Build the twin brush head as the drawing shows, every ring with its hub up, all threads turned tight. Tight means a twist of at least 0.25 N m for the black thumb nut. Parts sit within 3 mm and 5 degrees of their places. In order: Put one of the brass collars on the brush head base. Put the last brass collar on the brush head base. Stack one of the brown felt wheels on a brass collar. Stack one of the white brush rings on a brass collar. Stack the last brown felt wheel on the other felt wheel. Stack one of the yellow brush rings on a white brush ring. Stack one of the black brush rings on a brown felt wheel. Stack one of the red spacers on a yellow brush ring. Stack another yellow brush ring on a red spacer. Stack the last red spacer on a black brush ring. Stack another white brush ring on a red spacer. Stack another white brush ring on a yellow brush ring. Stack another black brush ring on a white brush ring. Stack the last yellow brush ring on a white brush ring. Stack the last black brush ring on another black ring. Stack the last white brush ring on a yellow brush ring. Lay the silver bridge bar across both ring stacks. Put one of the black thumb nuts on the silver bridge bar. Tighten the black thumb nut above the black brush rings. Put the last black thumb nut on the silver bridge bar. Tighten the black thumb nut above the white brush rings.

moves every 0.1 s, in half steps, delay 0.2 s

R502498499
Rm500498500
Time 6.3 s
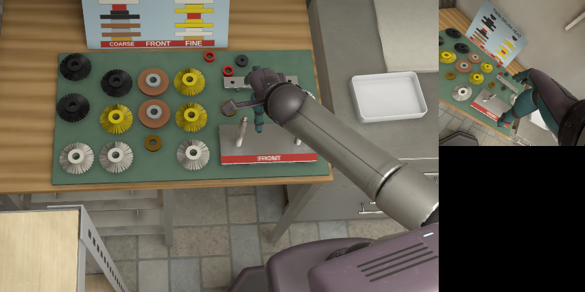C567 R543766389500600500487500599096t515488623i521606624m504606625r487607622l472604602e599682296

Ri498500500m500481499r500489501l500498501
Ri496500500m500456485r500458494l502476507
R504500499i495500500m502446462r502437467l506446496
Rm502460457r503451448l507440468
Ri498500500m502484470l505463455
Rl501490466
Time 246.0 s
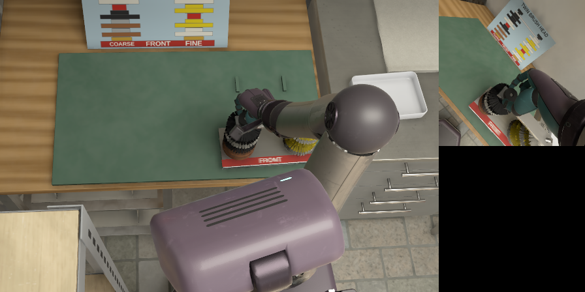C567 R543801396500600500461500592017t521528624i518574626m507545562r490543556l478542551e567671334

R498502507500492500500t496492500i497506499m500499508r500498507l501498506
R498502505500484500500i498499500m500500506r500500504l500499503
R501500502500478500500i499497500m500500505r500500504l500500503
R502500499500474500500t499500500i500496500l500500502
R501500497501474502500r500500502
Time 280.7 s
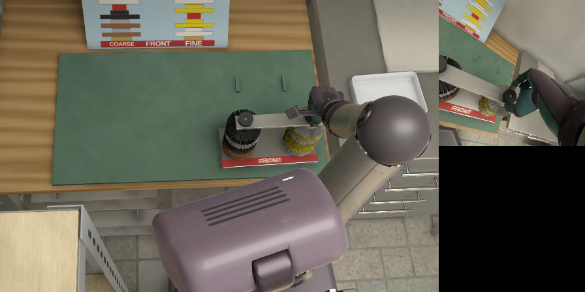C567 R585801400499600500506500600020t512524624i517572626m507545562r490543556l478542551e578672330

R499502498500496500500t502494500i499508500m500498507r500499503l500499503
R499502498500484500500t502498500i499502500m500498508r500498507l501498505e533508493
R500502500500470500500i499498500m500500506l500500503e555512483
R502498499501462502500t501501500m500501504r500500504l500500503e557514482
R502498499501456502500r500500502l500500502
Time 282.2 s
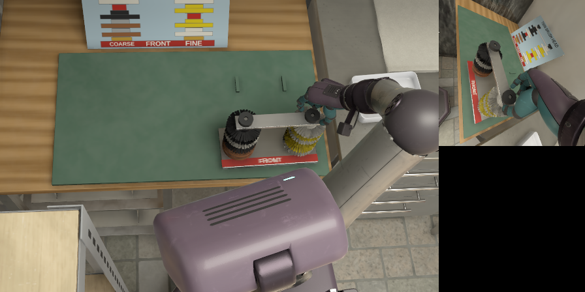C567 R585801400499600499419500558030t515516624i515578626m507544574r490541566l479539560e591679337

Rt500512500i500487500
R500498500500500500500t500511500i500487500
Rt500509500i500493500
Rt501509498i502488497m500500499r500500499l500500499
R499500498t502521493i504476491m500500497r500500497l501500497
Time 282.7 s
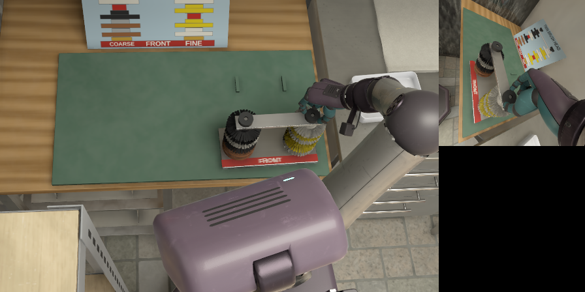C567 R585801400499600499417500556019t515523625i514569626m507544574r490541566l479539560e592680337

R499500498500502500500t503529489i506469487
R499500498500514500500t502530489m500500497r500500497l501501497
R501498497500528500500t503531489m500500497r500500497l501500497
R501498497500540500500i506470488m500500497r500500497l500500498
R501498497500544500500m500500497r500500497l500500498
R502498499500546500500
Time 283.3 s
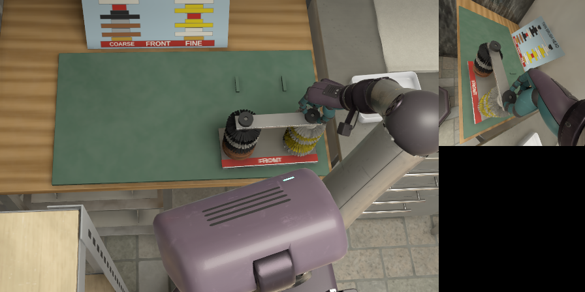C567 R585801400499600499421500561017t514524624i515567625m507544570r490540562l479539556e591679337

R502498499502546499500t509531489m500500497r500501497l500501498e488486477
R504498501501546497500
R504498501499546498500t512532489i505471488m500500497l500501498
R504498501499546498500t513532489m500500497r499501499
R504498499500546500500
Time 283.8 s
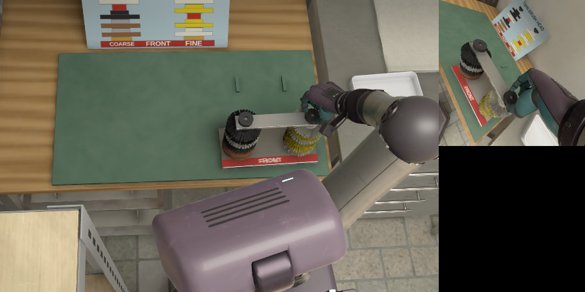C567 R584801400499600499444500583017t508524624i515567625m507544566r491541558l479540553e588676333

R499498496500546500500t512531489i496470487m500501499r499501499l500501499e498492475
R496498495500546500500
R497496497500544500500t516530489i495470486r500501499
R501498497500544500500t520530489e490492489
R501498497499544498500t524531489
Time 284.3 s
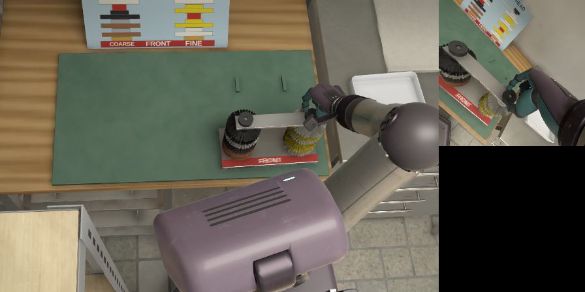C567 R585801400499600500474500597015t506526623i523565626m507545563r490542556l478541551e587675329

R501498497500490500500t527531488i499471487e501502502
hold
Rt522532487i500473488
Rt493516494
Rt490503501i504475488
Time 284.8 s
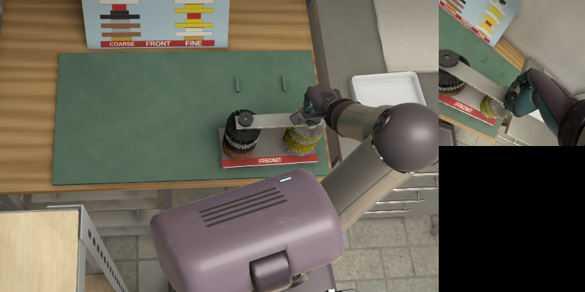C567 R583801401498600501488499599002t526537621i516561624m507545563r490543556l478542551e585674329

Rt490497505i501478491
Rt494495504i501479491
Rt492484507i501492497m500500502r500499502l501499503
R512498492t491470509i499509500m499498507r500498506
R507498491t489466509i495517500m499500508r500498509l501498507
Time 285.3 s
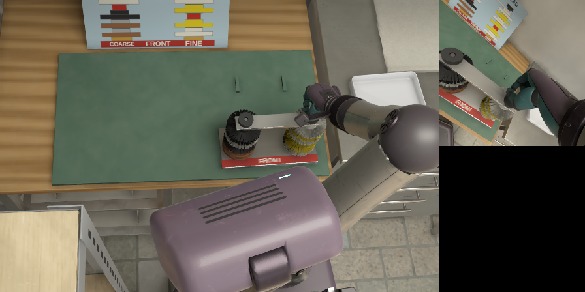C567 R583801401498600500481499598000t525554615i518559625m507545563r490543556l478542551e587675328

R514500491t491462508i498517500m500500506l500499504
R519508493t492463505i497513500m500500505r500500504
R523512494499488498500t492464503i498504500l500500502
R519514493501460496500t491464502i499499500r500500501
R514514493501432496500t490465501
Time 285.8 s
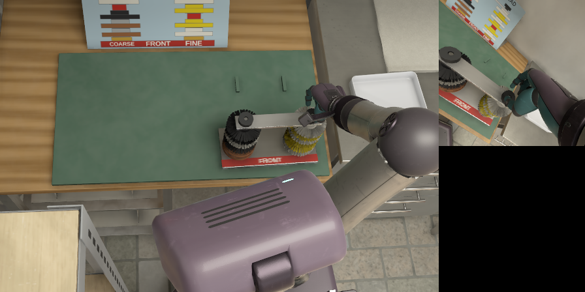C567 R585799401498600500482499598014t520533621i516579625m506544572r490540565l478540557e586674327

R506504498501416497500t499500501
R501500496499408498500t503514501e525522536
R500500494497408499500t504516501
R502500493497418499500t503510500
R502500495498448501500t501504500
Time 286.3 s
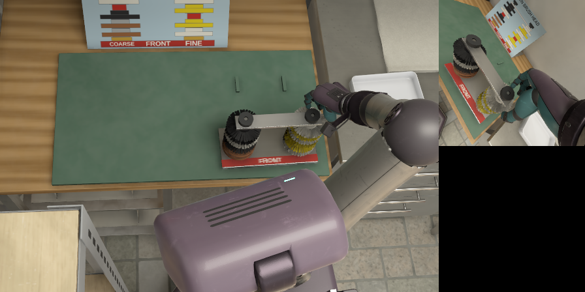C567 R588801400500600501441500581040t512506624i515578625m506544574r490540566l478539559e590677333

R501500496
R499500496500492500500i500499500
Rt500508500i500499500
Rt500511500i500499500
Rt500511500i501500500
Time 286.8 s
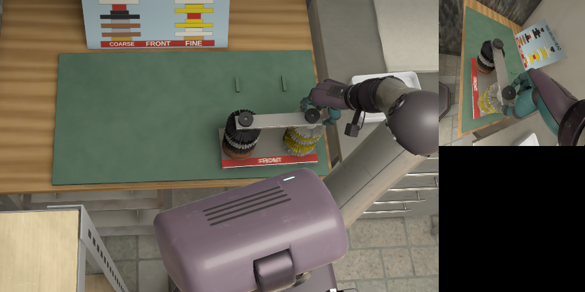C567 R588801400500600500416500554031t515516624i515579625m506544574r490540566l478539559e593680337

Rt500499500i500497500
Rt501505498i501488498m500500498r500500498l500500499
Rt501516495i502477496m500500497r500500497l500500497
Rt503527490i504468491m500500497r500500497l501500497
Rm500500497r500500497
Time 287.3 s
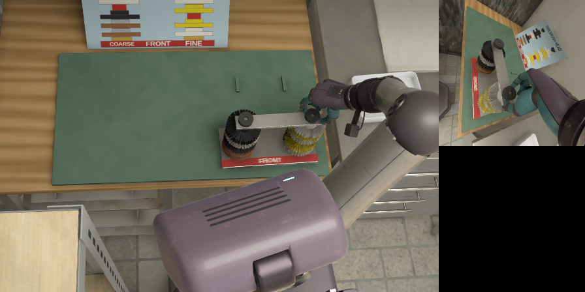C567 R588801400501600500416500554021t515525624i515578625m506544574r490540566l478539559e593680338

R502498495500506500500t502525491i505468490m500500497r500500497l501501498
R502498495500520500500i505467490m500500497r500500497l501501498
R502498495500532500500m500500497r500500497l500500498
R502498495500540500500m500500497r500501497l500500498e492488477
R503498497500544500500
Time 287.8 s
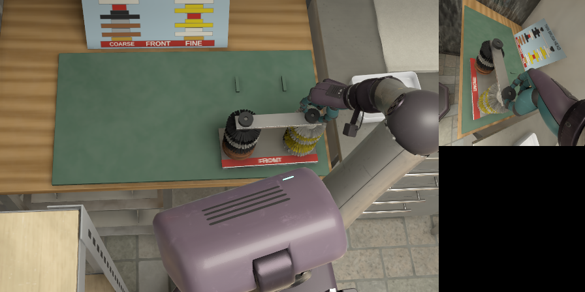C567 R587801400500600500418500557014t516530623i516575625m506544568r490540561l479540555e592680337

R503498497500546500500t505525490m500500497r500501498l500501498
R504498499499546498500
R506498498501546497500t509525490m500501498r500501498
R506498500501544497500
R508498499502534499500t513526490m500501499r499501499l500501499
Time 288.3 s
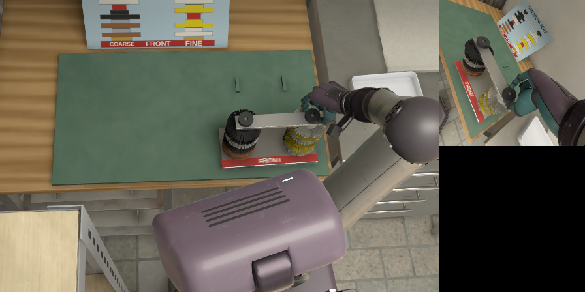C567 R587801400500600500438500578014t510531623i518573626m506544564r490541557l478541552e590677333

R508498499500526500500
R501500497500498500500t516526489i500470489r500501499
hold
Rt517527489r500501500
hold
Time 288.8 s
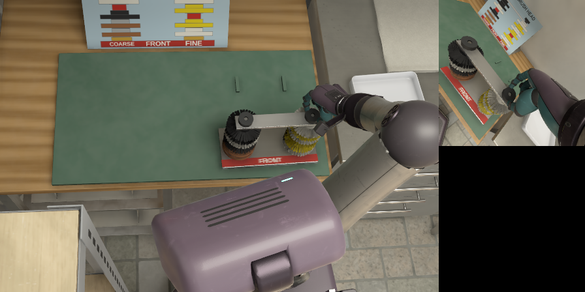C567 R587801400500600500454500589014t508530622i520572626m506545563r490542556l478542551e588676331

hold
R499500503500516500500t518528489
R496500506500530500500
R496498506499542498500
R499500498500492500500t520529488i499472490
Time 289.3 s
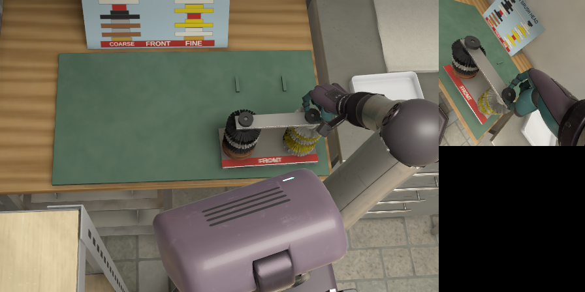C567 R587801400500600500451500587014t509530623i519572625m506545563r490543556l478542550e588676332

R501500496
hold
Ri502475492
hold
Rt512521494i501483496
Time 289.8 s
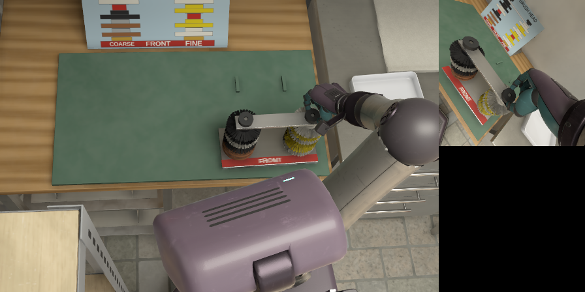C567 R586801400500600500451500587016t510528623i515571625m506545563r490543556l478542550e588676332

R501498497t503505499i500496499
R501496497t499498500i500501500
Rt500496500i500503500
R501494497t501491500i500505500m500500501r500499501l500500501
Rt504488500i500508500m500499505r500498503l500498504
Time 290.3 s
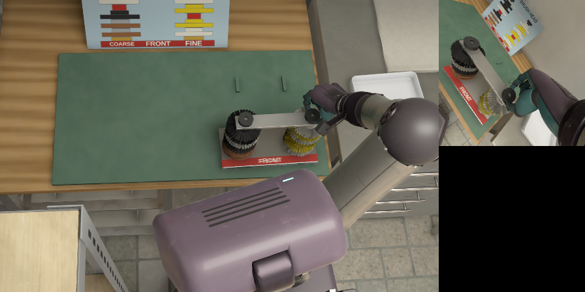C567 R586801400500600500452500588019t509526623i515574625m506545563r490543556l478542550e588676332

R499492498t504488501i500510500m500498507r500499503l501497504
R499482498t503481501i500519500m500498508r500499506l500499503
R499464496t502475500i500521499m500500506l500500502
R497442491t501479499i500515499r500500502
R493424481t501488498i500509498m500501502r500500502l501500502
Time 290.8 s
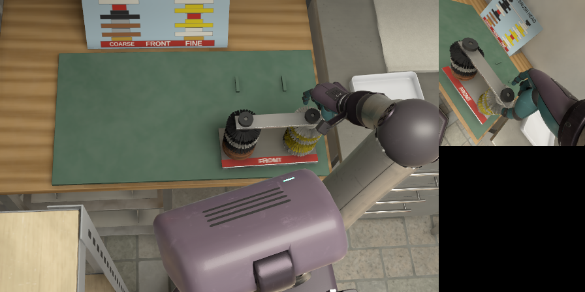C567 R587799400500600500452500588048t514505625i515593626m506543571r490541561l478540555e586675331

R488412460m500500501r500500502
R482408443l500500502
R480416437r500500502l500500502
R480432441
R487452456r500499501
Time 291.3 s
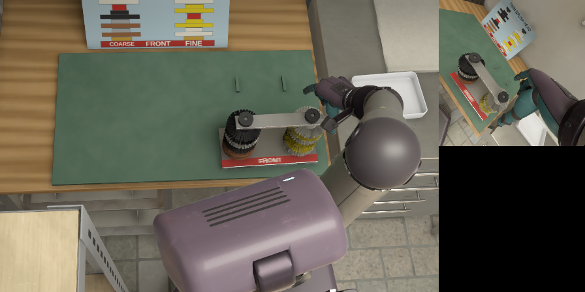C567 R584781392500600500452500588072t515488623i515606623m506544574r490541565l478540558e567668316

R491468469
Rl501499501
R499492492
hold
hold
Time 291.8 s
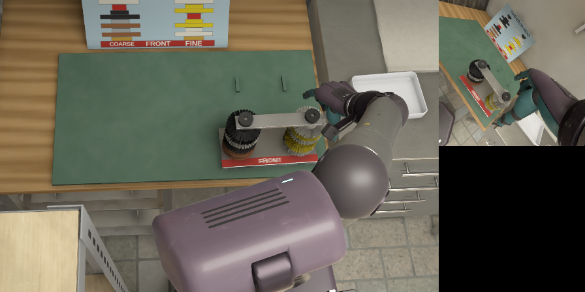C567 R582774386500600500453500588072t515488623i515606623m506544574r490540566l479539559e558667309

hold
hold
hold
R502502499
R503502501
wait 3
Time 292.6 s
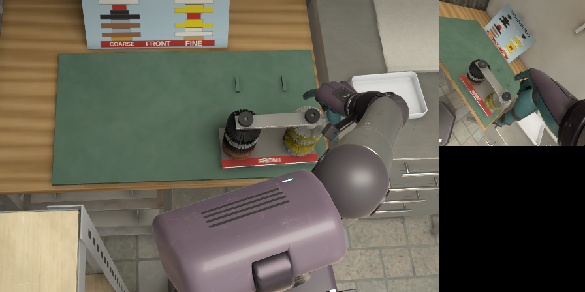C567 R582774386500600500452500588072t515488623i515606623m506544574r490540566l479539560e558667309

hold
hold
hold
hold
hold
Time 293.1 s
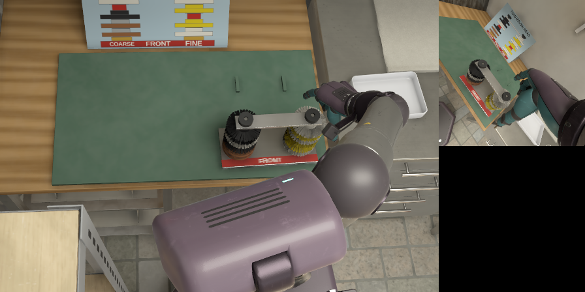C567 R582774386500600500452500588072t515488623i515606623m506544574r490540566l479539560e558667309

hold
hold
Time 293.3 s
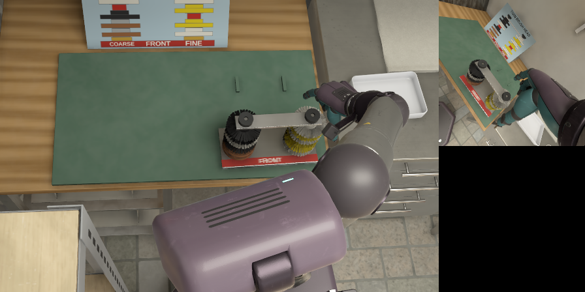C567 R582774386500600500452500588072t515488623i515606623m506544574r490540566l479539560e558667309

hold
hold
hold
hold
hold
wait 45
done
